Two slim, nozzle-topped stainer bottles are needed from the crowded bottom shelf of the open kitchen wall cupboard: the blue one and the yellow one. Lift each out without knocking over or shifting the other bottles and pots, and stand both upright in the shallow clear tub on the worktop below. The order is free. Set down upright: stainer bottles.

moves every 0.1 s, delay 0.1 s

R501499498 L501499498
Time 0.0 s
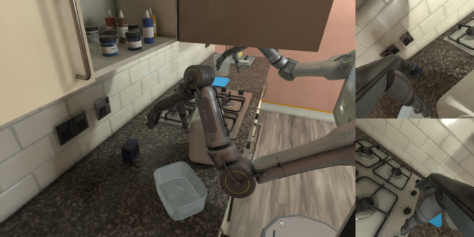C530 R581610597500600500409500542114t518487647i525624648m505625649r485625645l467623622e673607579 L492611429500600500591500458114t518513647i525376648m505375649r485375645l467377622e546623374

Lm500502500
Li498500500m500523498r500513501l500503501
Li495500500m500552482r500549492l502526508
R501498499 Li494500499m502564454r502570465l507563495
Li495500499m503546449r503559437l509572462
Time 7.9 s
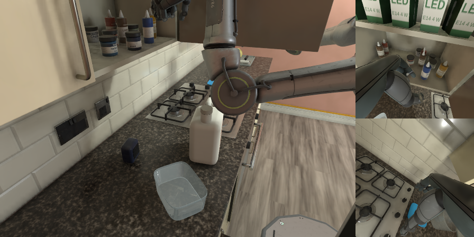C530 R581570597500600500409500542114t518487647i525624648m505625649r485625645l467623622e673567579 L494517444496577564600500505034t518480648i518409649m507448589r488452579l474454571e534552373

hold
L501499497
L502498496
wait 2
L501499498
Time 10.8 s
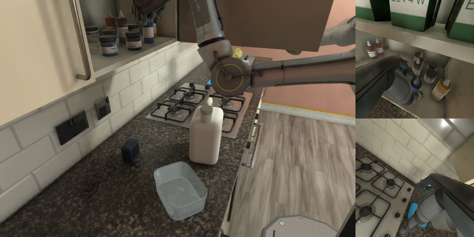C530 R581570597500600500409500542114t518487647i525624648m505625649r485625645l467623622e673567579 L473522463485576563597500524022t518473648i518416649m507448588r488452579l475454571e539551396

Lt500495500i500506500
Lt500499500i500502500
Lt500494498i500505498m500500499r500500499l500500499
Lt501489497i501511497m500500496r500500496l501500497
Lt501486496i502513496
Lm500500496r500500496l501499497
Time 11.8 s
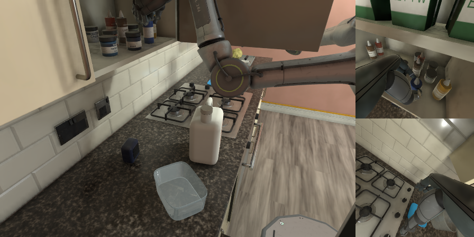C530 R581570597500600500409500542114t518487647i525624648m505625649r485625645l467623622e673567579 L473522463485576563597500524017t518470647i519421649m507448581r488452573l475453565e538551396

hold
L501498497m500500497r500499497l500499497
L504493493
L508488488m500499498r499499497
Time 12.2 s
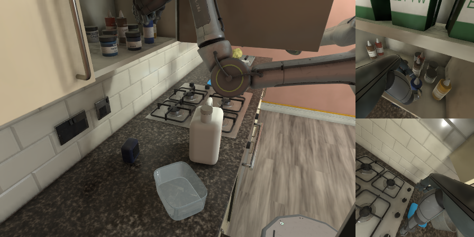C530 R581570597500600500409500542114t518487647i525624648m505625649r485625645l467623622e673567579 L473522463485576563597500524017t518470647i518421649m508448577r489451569l475452562e538551395

L516488479500502500500
L524491471500504500500
L534494465500507500500m500499499r500498499l500499499
L541496462500508500500
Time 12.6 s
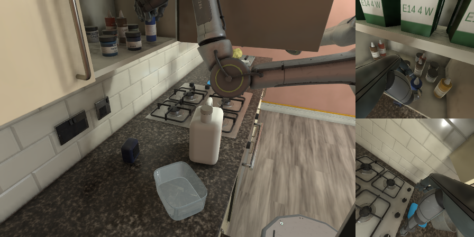C530 R581570597500600500409500542114t518487647i525624648m505625649r485625645l467623622e673567579 L478519458486576563597500522018t518470647i518421649m508447575r488451567l474451561e537552390

L547500460
L548507458
L540523455500501499500
L529539454500499499500
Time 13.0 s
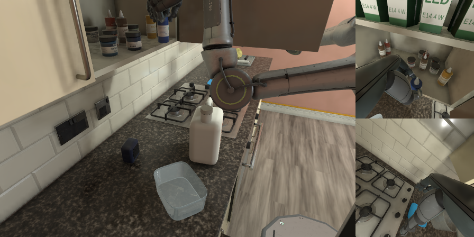C530 R581570597500600500409500542114t518487647i525624648m505625649r485625645l467623622e673567579 L491519446488576564599501517018t518470647i518421649m508446575r488449566l474450560e536557378

L515554454500498499500
L505562456500497499500
L499566457500495499500
L497567458500493499500
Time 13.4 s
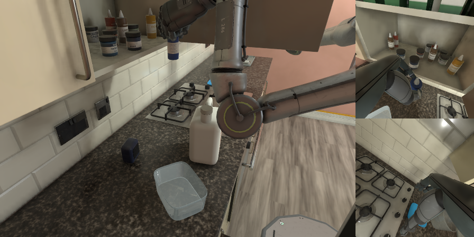C530 R581570597500600500409500542114t518487647i525624648m505625649r485625645l467623622e673567579 L496535433487576564598500520018t518470647i518421649m508446575r488449566l474450560e540572362

L498567459499489499500
L500566459499486499500
L503566459500482499500
L505566459500480500500
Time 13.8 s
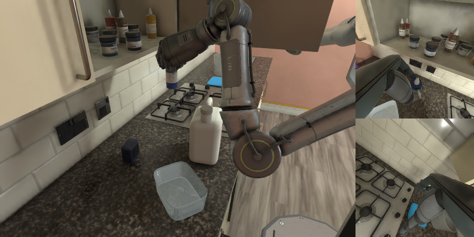C530 R581570597500600500409500542114t518487647i525624648m505625649r485625645l467623622e673567579 L494555421480576562595500530018t518470647i518421649m508446575r488449566l474450560e549588350

L506566459500479500500
L507566459500479500500
L507566459499480500500
L508566459499481500500
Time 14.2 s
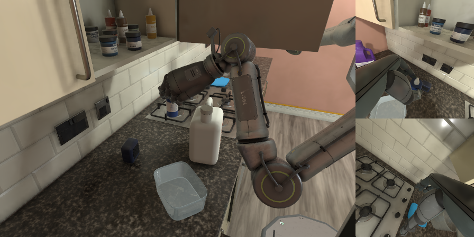C530 R581570597500600500409500542114t518487647i525624648m505625649r485625645l467623622e673567579 L495575409468576557587499550018t518470647i518421649m508446575r488449566l474450560e564605345

L508566461499483500500
L508566463500484500500
L507564469500486500500
L505561474500489500500
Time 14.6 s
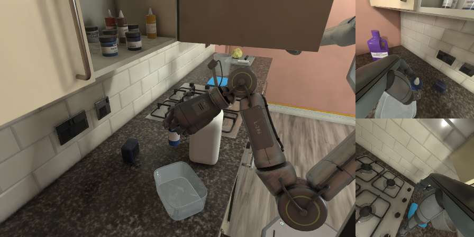C530 R581570597500600500409500542114t518487647i525624648m505625649r485625645l467623622e673567579 L496595397458576550576499565018t518470647i518421649m508446575r488449566l474450560e581618341

L504552482500492500500
L503542488
L502527493500497500500
hold
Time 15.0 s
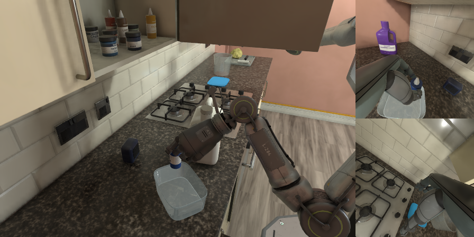C530 R581570597500600500409500542114t518487647i525624648m505625649r485625645l467623622e673567579 L497611391455576546571499571018t518470647i518421649m508446575r488449566l474450560e593624340

hold
hold
L501499499
hold
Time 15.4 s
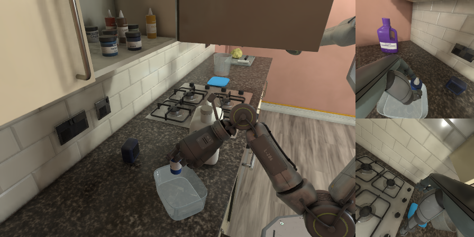C530 R581570597500600500409500542114t518487647i525624648m505625649r485625645l467623622e673567579 L497614391454576546570499571018t518470647i518421649m508446575r488449566l474450560e594625341

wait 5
L500510500500500501500
L499522500
L499536500
L499543500
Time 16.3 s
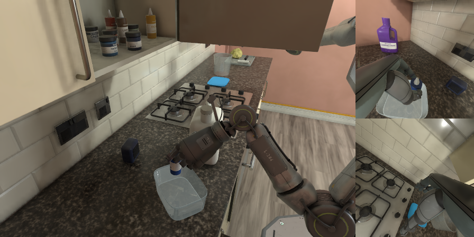C530 R581570597500600500409500542114t518487647i525624648m505625649r485625645l467623622e673567579 L497617391454576546570500571018t518470647i518421649m508446575r488449566l474450560e598627342

L500544499
L500540499
L501533499
L500525499
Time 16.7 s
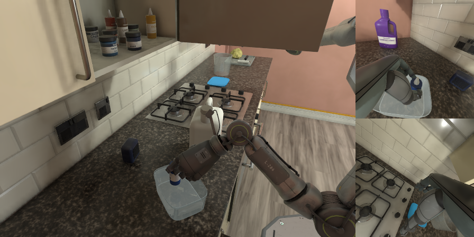C530 R581570597500600500409500542114t518487647i525624648m505625649r485625645l467623622e673567579 L496630392454576546570500571018t518470647i518421649m508446575r488449566l474450560e605630344

L501516499
L501509499
hold
hold
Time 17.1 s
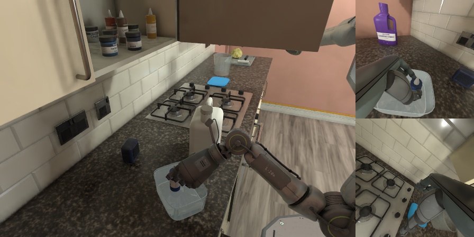C530 R581570597500600500409500542114t518487647i525624648m505625649r485625645l467623622e673567579 L496636392453576546570500571018t518470647i518421649m508446575r488449566l474450560e608631344

hold
L500500498t502490498i501510497
L500499498t500497499i500503499
Lt500501500i500499500
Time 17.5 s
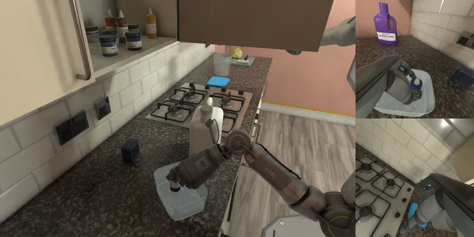C530 R581570597500600500409500542114t518487647i525624648m505625649r485625645l467623622e673567579 L496636392453576546570500571019t518470648i518421649m508446575r488449566l474450560e608631344

hold
Li500499500
Lt500501500i500499500
Lt500503500i500497500
Lt500506500i500493500m500501504r500502503l501502502
Li500494500m500502508r500501505l500502503
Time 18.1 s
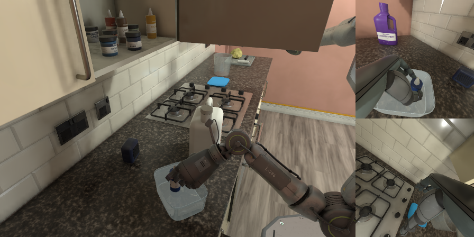C530 R581570597500600500409500542114t518487647i525624648m505625649r485625645l467623622e673567579 L496636392454576546570500571025t518474648i518416649m508447575r488450567l474451560e608631344

Lt500502500m500502509r500504506l501502507
L501497499m500501508r500501507l500500505
L502489498m500500506l501501503
L503478497500501500500r500499504l500500502
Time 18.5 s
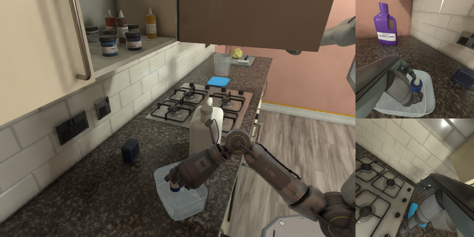C530 R581570597500600500409500542114t518487647i525624648m505625649r485625645l467623622e673567579 L496635391454576546570500571028t518476648i518412649m508449586r488452575l474452567e607631344

L505466497l500500502
L506456498500503500500r500500502l500500502
L506448501500504501500m500500501l500500502
L506442504500507501500t500503500i500498500
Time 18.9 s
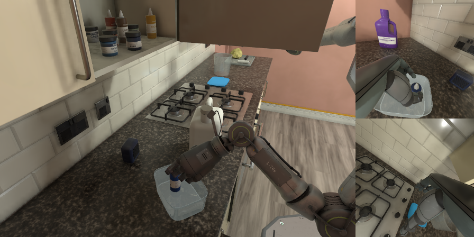C530 R581570597500600500409500542114t518487647i525624648m505625649r485625645l467623622e673567579 L498624391454576547571500570028t518476648i518412649m508448588r488452578l474453569e602629341

L505437510500510501500t500504500i500496500r500500501l501500501
L504434515500513501500
L502432522501516501500l501501501
L501432528501518501500
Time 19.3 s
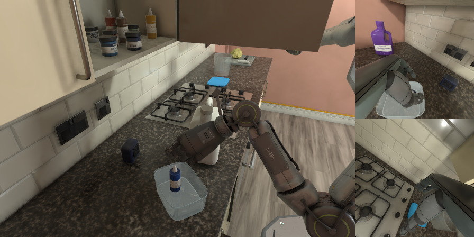C530 R581570597500600500409500542114t518487647i525624648m505625649r485625645l467623622e673567579 L499604396459575552579501562034t518480648i518408649m508448589r488452579l475453570e589622338

L501433532501520501500
L500433534501520501500
L500433535501520501500
L500432536501519501500
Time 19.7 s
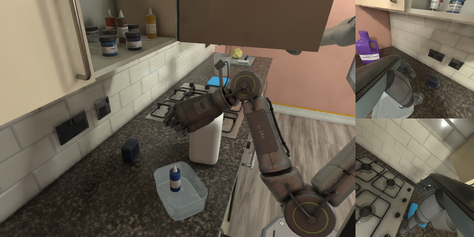C530 R581570597500600500409500542114t518487647i525624648m505625649r485625645l467623622e673567579 L499585406469574560589502545034t518480648i518408649m508448589r488452579l475454571e572610338

L500432536501519501500
L500432536501518501500
L500432536501517501500
L501432536501516501500
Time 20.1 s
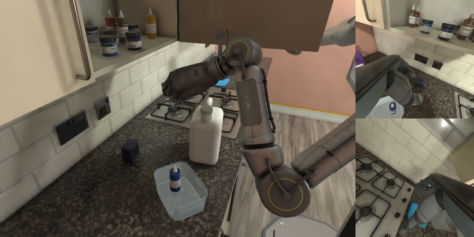C530 R581570597500600500409500542114t518487647i525624648m505625649r485625645l467623622e673567579 L499565418480574565596502527034t518480648i518408649m508448589r488452579l475454571e556595343

L501432536501514501500
L501432535501512501500
L501432536501511501500
L502433536501509501500
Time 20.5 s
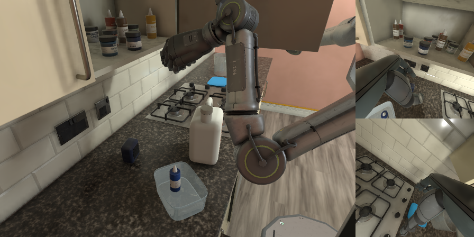C530 R581570597500600500409500542114t518487647i525624648m505625649r485625645l467623622e673567579 L500544429489573567599503514034t518480648i518408649m508448589r488452579l475454571e544579353

L501434538501508501500
L499436540501506501500
L493443545501506501500
L486454549
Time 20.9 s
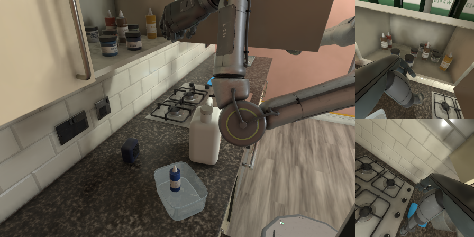C530 R581570597500600500409500542114t518487647i525624648m505625649r485625645l467623622e673567579 L499525442493573569600503506034t518480648i518408649m508448589r488452579l475454571e537564368

L479470551500503501500
L473485551
L470497549
L469503545
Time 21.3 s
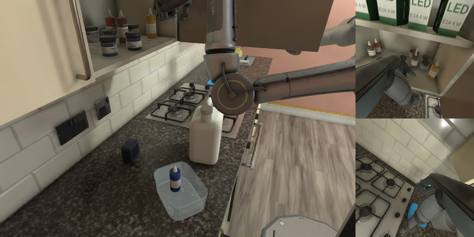C530 R581570597500600500409500542114t518487647i525624648m505625649r485625645l467623622e673567579 L492518458496573568600503502034t518480648i518408649m508448589r488452579l475454571e537556385

L472505538
L477505530501499501500
L486504518
hold
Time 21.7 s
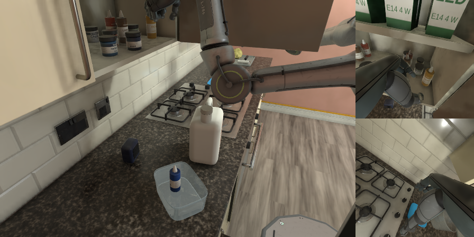C530 R581570597500600500409500542114t518487647i525624648m505625649r485625645l467623622e673567579 L485519469496573568600504502034t518480648i518408649m508448589r488452579l475454571e539554394

L497501502
hold
hold
hold
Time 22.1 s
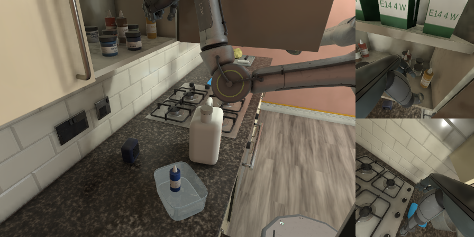C530 R581570597500600500409500542114t518487647i525624648m505625649r485625645l467623622e673567579 L484520470495572569600504503034t518480648i518408649m508448589r488452579l475454571e539555394

hold
hold
L501499497
L501499496
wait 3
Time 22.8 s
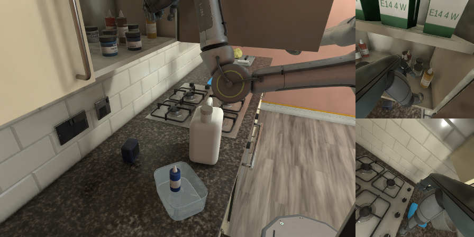C530 R581570597500600500409500542114t518487647i525624648m505625649r485625645l467623622e673567579 L484520470495572569600504503034t518480648i518408649m508448589r488452579l475454571e539555394

hold
L495500506
L489501514
L483502523501500500500
L480503528
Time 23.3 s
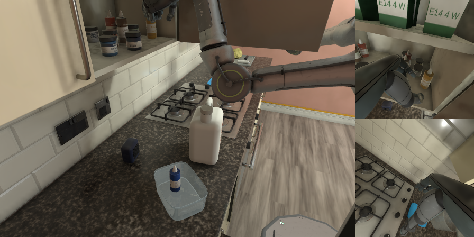C530 R581570597500600500409500542114t518487647i525624648m505625649r485625645l467623622e673567579 L482520472495572569600504503034t518480648i518408649m508448589r488452579l475454571e539554397

L481503529501499500500
L483502528t500498500i500501500
L487500525t500495500i500505500
L490499521
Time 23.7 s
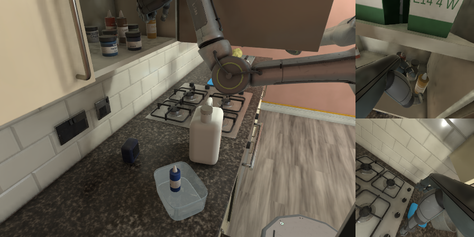C530 R581571597500600500409500542114t518487647i525624648m505625649r485625645l467623622e673567579 L476521481495572569600503503033t518479648i518409649m508448589r488452579l475454571e541550403

L493499513t500499500i500501500
Lt500496500i500504500m500500499r500500499l500500499
L499499501t500501500i500501500m500499500r500501500l500499500
Lt500499500i500503500m500500499l500499500
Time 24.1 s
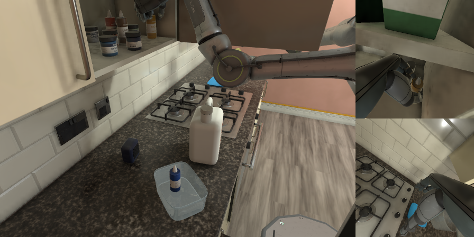C530 R581570597500600500409500542114t518487647i525624648m505625649r485625645l467623622e673567579 L473521486495572569600504504026t518475648i518413649m508448588r488452578l475454570e541548405

Li499500500m500500501l500500501
hold
Li500499500r500499500
hold
Lt500497500i500504500
L501500498t500494500i500508500
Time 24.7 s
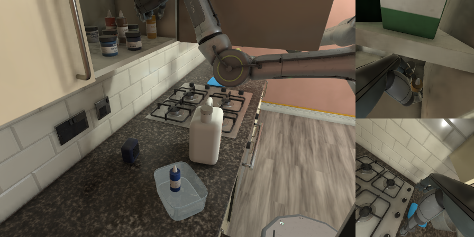C530 R581570597500600500409500542114t518487647i525624648m505625649r485625645l467623622e673567579 L473521486494572569600504504026t518475648i518414649m508448589r488452579l474453571e542548406

Lt500491500i500510500
Lt500497500i500505500
L501500499t500501500i500501500
Lt500496499i501506498m500500498r500500498l501500499
Lt500490498i501511497m500500496r500500496l501500497
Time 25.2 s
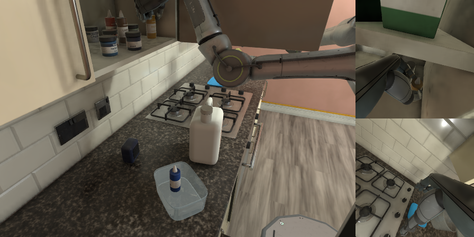C530 R581570597500600500409500542114t518487647i525624648m505625649r485625645l467623622e673567579 L473521486494572569600504504019t518471648i518420649m508448588r488452578l475453571e542548406

Lt501487497i502513496
L501499498m500500496r500500496l501500497
Lt501487497m500500496r500500497l501499497
Li501512497m500500496r500500497
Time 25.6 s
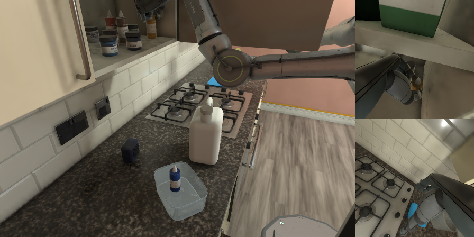C530 R581570597500600500409500542114t518487647i525624648m505625649r485625645l467623622e673567579 L473521486495572569600504504017t518470648i519422649m508448583r489452574l475453567e542548406

Lm500500496r500500497l500500497
Lm500500496r500499497l500500497
L502496495
L505490490m500500497r499499497l500499497
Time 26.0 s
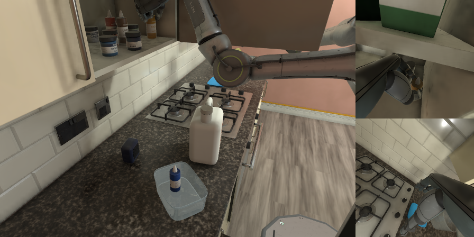C530 R581570597500600500409500542114t518487647i525624648m505625649r485625645l467623622e673567579 L473521486495572569600504504017t518469648i518422649m508448578r489451570l475453564e542548406

L510488481500501500500
L516489472500502500500m500499497r499499497
L523493465500503500500l500499499
L530496461500505499500
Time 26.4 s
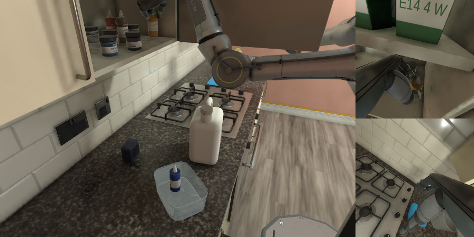C530 R581570597500600500409500542114t518487647i525624648m505625649r485625645l467623622e673567579 L477519480495572569600504503017t518469648i518422649m508447575r488451567l474451561e540549401

L534497458m500499499r500498499l500499499
L536498455500502499500
L535497452500496500500
L532496449500488500500
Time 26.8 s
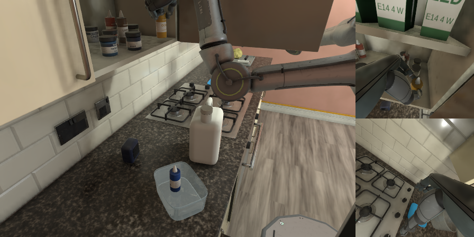C530 R581570597500600500409500542114t518487647i525624648m505625649r485625645l467623622e673567579 L487518468496572570600504501017t518469648i518422649m508446574r488449566l474450560e538555392

L528498445500485500500
L523502441500486499500
L518512438
L514525436499495499500
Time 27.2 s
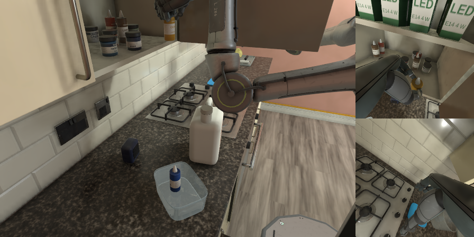C530 R581570597500600500409500542114t518487647i525624648m505625649r485625645l467623622e673567579 L494519451486571569599504515017t518469648i518422649m508446574r488449566l474450560e537559383

L511538437
L509548440
L509554444500499499500
L509557447500497499500
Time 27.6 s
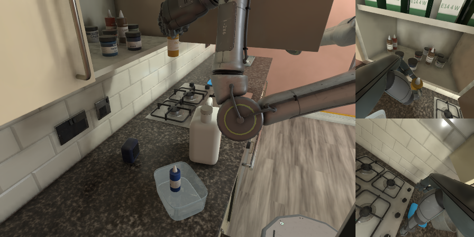C530 R581570597500600500409500542114t518487647i525624648m505625649r485625645l467623622e673567579 L496531433485572568598504518017t518469648i518422649m508446574r488449566l474450560e539569361

L509558448500494499500
L509559449500490500500
L509559449500487500500
L510559450500485500500
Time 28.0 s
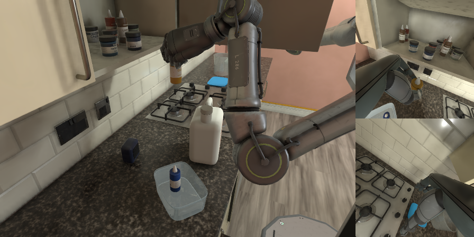C530 R581570597500600500409500542114t518487647i525624648m505625649r485625645l467623622e673567579 L498549418479571567596504526017t518469648i518422649m508446574r488449566l474450560e548583341

L510559450499484500500
L510560451499483500500
L509560451499483500500
L509560451500483500500
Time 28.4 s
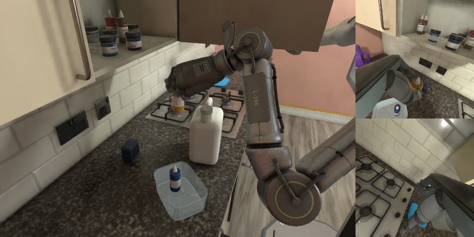C530 R581570597500600500409500542114t518487647i525624648m505625649r485625645l467623622e673567579 L500568403468572562591504542017t518469648i518422649m508446574r488449566l474450560e561596329

L509560451500484500500
L510560451500484500500
L509561453500485500500
L509561455500486500500
